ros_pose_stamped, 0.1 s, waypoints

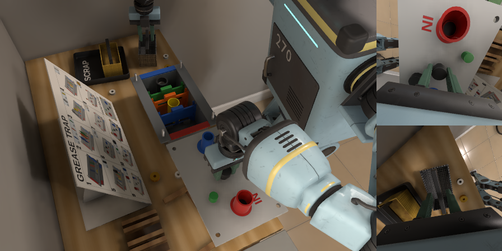R 430 -441 948, 0 0 -100, -98 19 0, 32. L 350 224 1029, 0 1 -100, 99 17 0, 33. Base. Camera 559 524 1705, -19 -55 -81, -96 26 5
right_pose: {position: {x: 0.4299, y: -0.4407, z: 0.9482}, orientation: {x: 0.638, y: -0.770, z: -0.001, w: 0.000}}
right_gripper: {position: 0.0324}
left_pose: {position: {x: 0.3501, y: 0.2237, z: 1.0289}, orientation: {x: -0.646, y: -0.764, z: -0.001, w: 0.004}}
left_gripper: {position: 0.0328}
base: {forward: 0.0000, left: 0.0000, turn_left: 0.000}

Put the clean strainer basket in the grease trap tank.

right_pose: {position: {x: 0.4303, y: -0.4400, z: 0.9327}, orientation: {x: 0.634, y: -0.773, z: -0.003, w: 0.001}}
left_pose: {position: {x: 0.3499, y: 0.2243, z: 1.0312}, orientation: {x: -0.648, y: -0.762, z: -0.002, w: 0.000}}
left_gripper: {position: 0.0244}
base: {forward: 0.0001, left: 0.0003, turn_left: 0.000}
